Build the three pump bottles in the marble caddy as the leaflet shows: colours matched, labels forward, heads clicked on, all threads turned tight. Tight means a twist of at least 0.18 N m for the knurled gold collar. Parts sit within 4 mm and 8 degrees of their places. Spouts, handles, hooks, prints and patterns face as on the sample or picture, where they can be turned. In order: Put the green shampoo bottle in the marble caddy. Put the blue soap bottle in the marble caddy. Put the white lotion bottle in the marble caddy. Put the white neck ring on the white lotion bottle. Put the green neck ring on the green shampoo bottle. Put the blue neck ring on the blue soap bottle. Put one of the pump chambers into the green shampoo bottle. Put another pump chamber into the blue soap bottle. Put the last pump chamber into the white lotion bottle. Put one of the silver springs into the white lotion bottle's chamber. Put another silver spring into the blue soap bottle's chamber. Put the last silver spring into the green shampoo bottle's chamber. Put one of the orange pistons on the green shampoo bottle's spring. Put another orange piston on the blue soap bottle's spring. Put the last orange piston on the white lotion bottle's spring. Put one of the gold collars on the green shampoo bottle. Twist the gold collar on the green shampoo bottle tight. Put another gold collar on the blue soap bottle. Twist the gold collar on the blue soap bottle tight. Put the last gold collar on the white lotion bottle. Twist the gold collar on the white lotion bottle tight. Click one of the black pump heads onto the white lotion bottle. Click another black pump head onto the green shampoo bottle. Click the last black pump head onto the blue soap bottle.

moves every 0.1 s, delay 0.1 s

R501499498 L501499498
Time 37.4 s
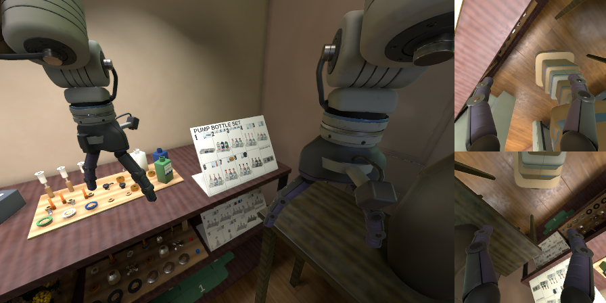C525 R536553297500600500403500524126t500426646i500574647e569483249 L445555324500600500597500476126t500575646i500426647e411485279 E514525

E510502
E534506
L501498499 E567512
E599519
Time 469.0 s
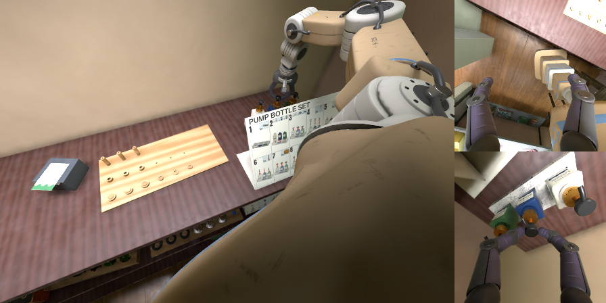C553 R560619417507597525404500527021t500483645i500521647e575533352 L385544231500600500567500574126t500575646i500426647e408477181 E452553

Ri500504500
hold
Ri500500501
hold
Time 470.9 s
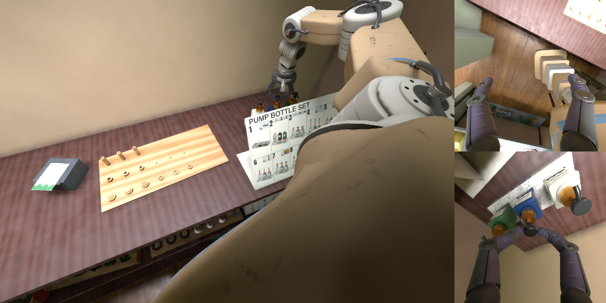C553 R559618417507597525404500527022t500480646i500520647e574533353 L385544231500600500567500574126t500575646i500426647e407477181 E452553

Rt500503499i500496499
Rt500507496i500489495
R500499499t500512494i500482492
Rt500514494i500480491
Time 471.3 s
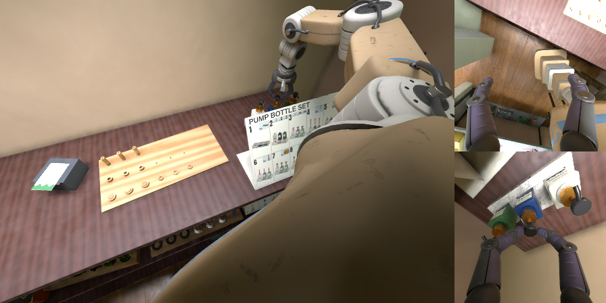C553 R559618417507597525404500527019t500482647i500518647e574533353 L385544231500600500567500574126t500575646i500426647e407477181 E452553

Ri500481492
hold
hold
hold
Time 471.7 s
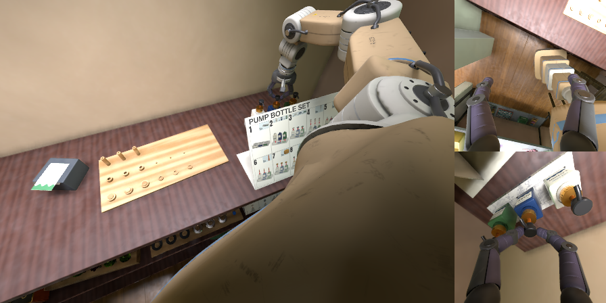C553 R559619417507597525404500527018t500482646i500517646e574533353 L385544231500600500567500574126t500575646i500426647e407477181 E452553

hold
hold
R502497497
R505497496500500501500
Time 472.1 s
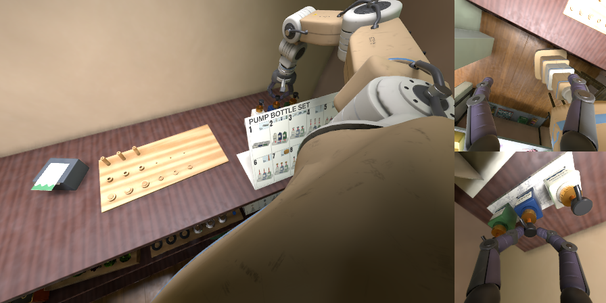C553 R559619417507597525404500527018t500482646i500517646e574533353 L385544231500600500567500574126t500575646i500426647e407477181 E452553

R506497496501500502500
R505497496501500503500
R506497496501500503500
R506498496501500503500
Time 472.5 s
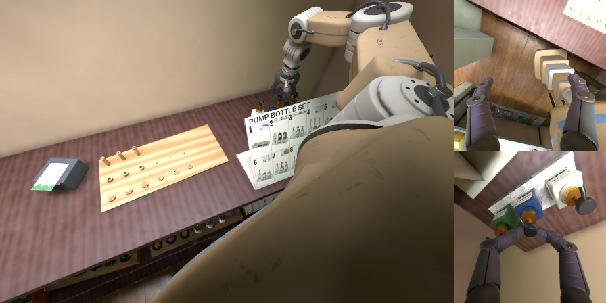C553 R561618416504597526404496527018t500482646i500517646e577534351 L385544231500600500567500574126t500575646i500426647e407477181 E452553

R506498496501500503500
R506498496501500503500
R506498497501500503500
R506498496501500502500
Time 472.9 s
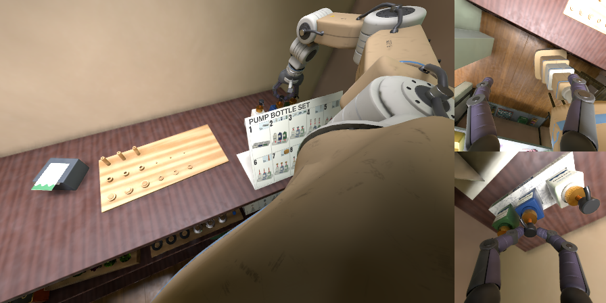C553 R564618416499596527404492527018t500482646i500517646e582534349 L385544231500600500567500574126t500575646i500426647e407477181 E452553

R505498496501500502500
R504498497
R503498498
hold
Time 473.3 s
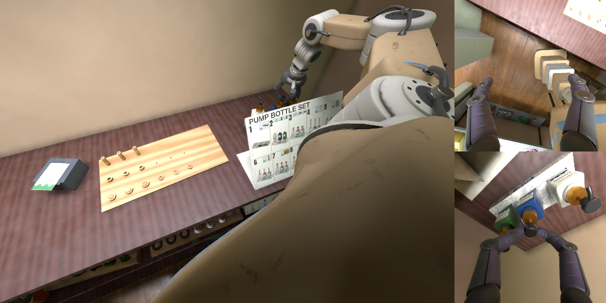C553 R565618415497596528404489526018t500483646i500517646e585535347 L385544232500600500567500574126t500575646i500426647e408477181 E452553

hold
hold
R498499499500501498500
R494499501499501496500
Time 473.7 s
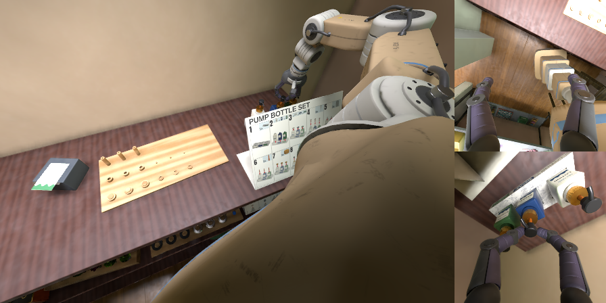C553 R565618415497596528404489527018t500483646i500518646e586535347 L385544232500600500567500574126t500575646i500426647e408477181 E452553

R491499501498501495500
R490500502498502494500
R491500502499502494500
R493499500499501496500
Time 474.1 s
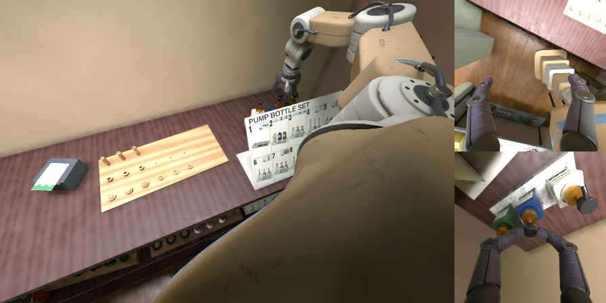C553 R562618417505596526404497529017t500483646i500517646e579534350 L385544232500600500567500574126t500575646i500426647e407477181 E452553

R497499499
hold
R500498498500500500500
hold
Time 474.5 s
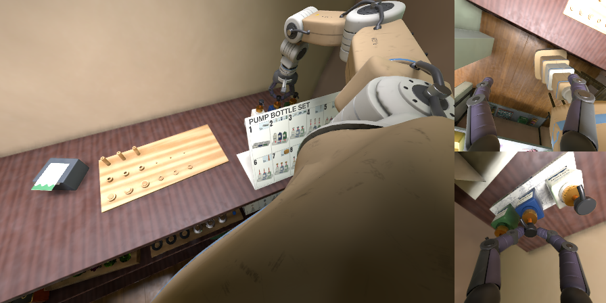C553 R561619417507597525404500529017t500483646i500517646e575534352 L385544231500600500567500574126t500575646i500426647e407477181 E452553

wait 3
Rt500508497i500488496
Rt500501500i500498500
Rt500498500i500502500
Rt500496500i500504500
Rt500492500i500507500
Rt500492500i500508500
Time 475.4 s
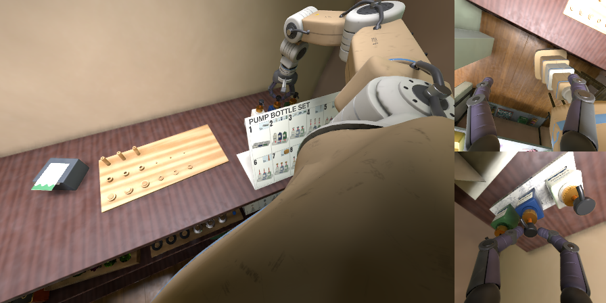C553 R560619417507597525404500529024t500480646i500521646e575534352 L385544231500600500567500574126t500575646i500426647e407477181 E452553

Rt500495500i500506500
Ri500502500
hold
Ri500499500
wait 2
R497498500498500495500
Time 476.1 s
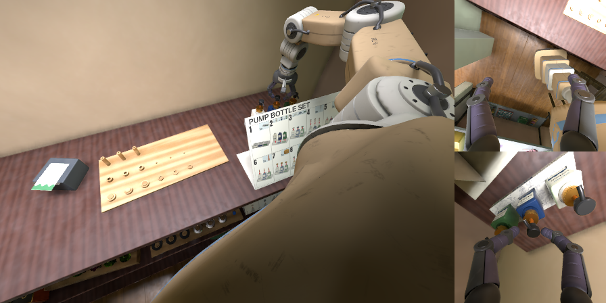C553 R560619417507597525404500529036t500473646i500526646e575534352 L385544231500600500567500574126t500575646i500426647e407477181 E452553

R495498502496500491500
R495498501497500493500
hold
hold
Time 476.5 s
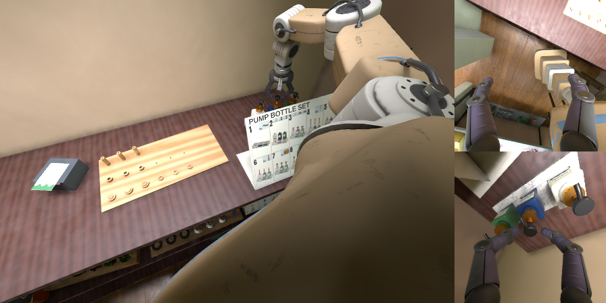C553 R559619418515597521405509529036t500473646i500526646e566533355 L385544231500600500567500574126t500575646i500426647e408477181 E452553

hold
hold
Rt500505500i500495500
hold
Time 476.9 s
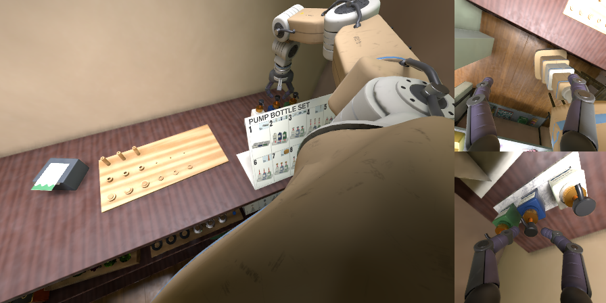C553 R559619418516597521405509529036t500473646i500526646e565533355 L385544231500600500567500574126t500575646i500426647e407477181 E452553

Rt500505500
Rt500505500i500495500
Rt500505500i500495500
Rt500505500
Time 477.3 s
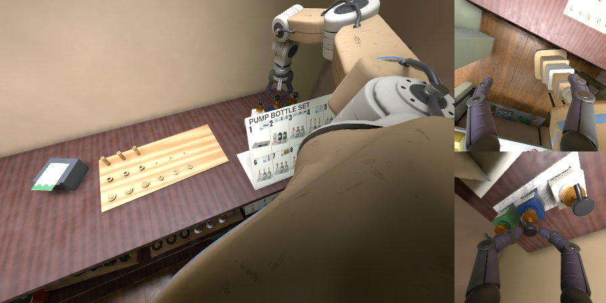C553 R559619418516597521405509529025t500479646i500521646e566533355 L385544231500600500567500574126t500575646i500426647e408477181 E452553

Rt500501500i500499500
Rt500506498i500492497
R500498498t500511495i500484493
Rt500516493i500478490
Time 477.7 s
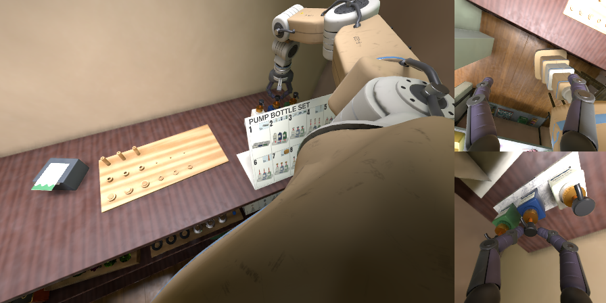C553 R559619418516597521405509529020t500482646i500519647e566533355 L385544231500600500567500574126t500575646i500426647e407477181 E452553

Ri500479491
Ri500479491
hold
hold
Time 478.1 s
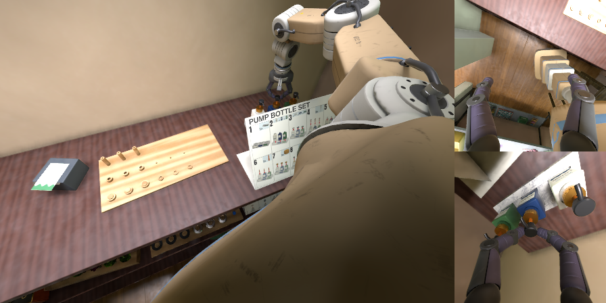C553 R559619418516597521405509529017t500483645i500518646e566533355 L385544231500600500567500574126t500575646i500426647e407477181 E452553

R501497497501500502500
R503497497502500504500
R503497497502500505500
R503497497502500505500
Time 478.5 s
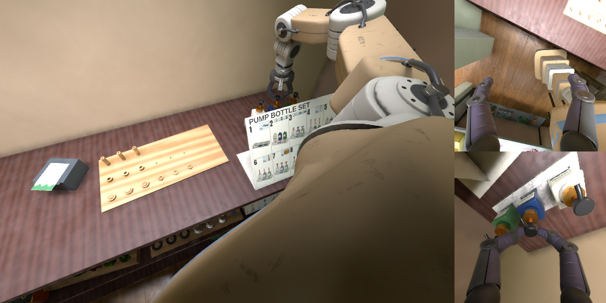C553 R560618417513597522405506529017t500483645i500518646e569533354 L385544231500600500567500574126t500575646i500426647e408477181 E452553

R502497497502500505500
R502497497502500504500
R502497497502500502500
hold
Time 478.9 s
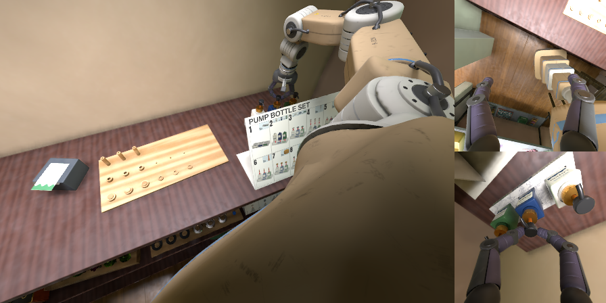C553 R560618417507597525404499529017t500483645i500518646e575534352 L385544231500600500567500574126t500575646i500426647e407477181 E452553

R499498498
R499499499499500499500
R499499499
hold
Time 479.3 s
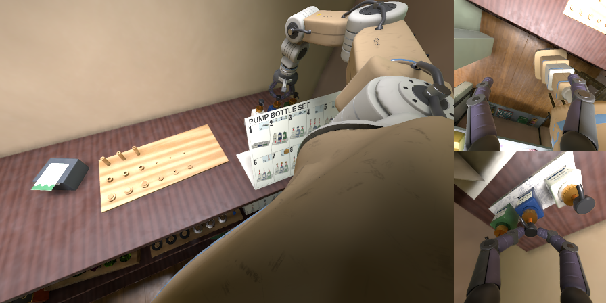C553 R560618417507597525404499529017t500483645i500518646e575534352 L385544231500600500567500574126t500575646i500426647e407477181 E452553

R500498498
hold
hold
hold
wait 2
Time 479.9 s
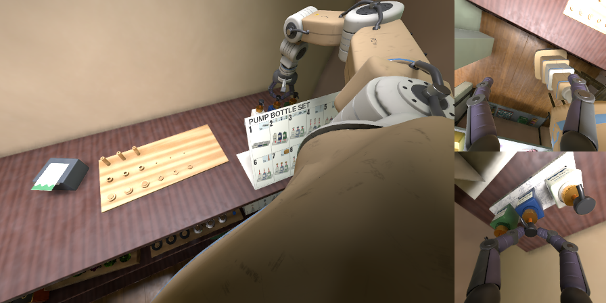C553 R560619417507597525404500529017t500483645i500518646e574534352 L385544231500600500567500574126t500575646i500426647e407477181 E452553

hold
R500498498501500501500
R500498498502500503500
R501498498502500504500
R501497498501500504500
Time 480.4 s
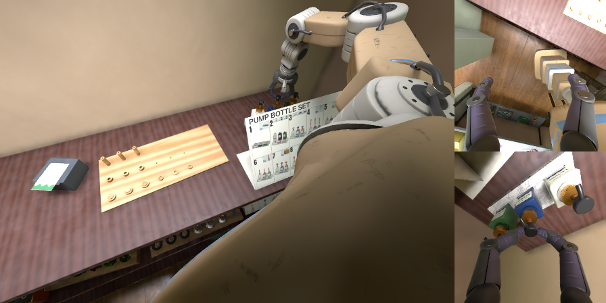C553 R560619417505596526404497529017t500483645i500518646e576534352 L385544231500600500567500574126t500575646i500426647e407477181 E452553

R500497498501500502500
hold
hold
R500498498
hold
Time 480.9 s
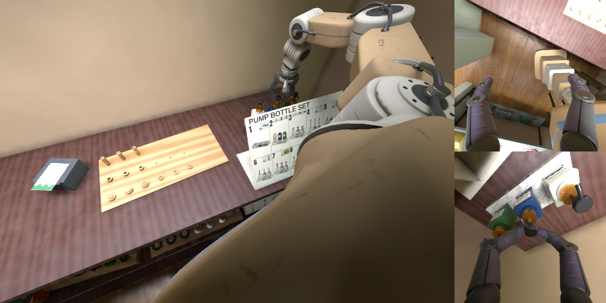C553 R560619417503596527405494529017t500483645i500518646e578534350 L385544231500600500567500574126t500575646i500426647e407477181 E452553

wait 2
R500498498501500501500t500517493i500474489
R500498498501500503500t500523489i500466482
R501498498501500503500i500465481
R501498498501500503500t500524488i500465481
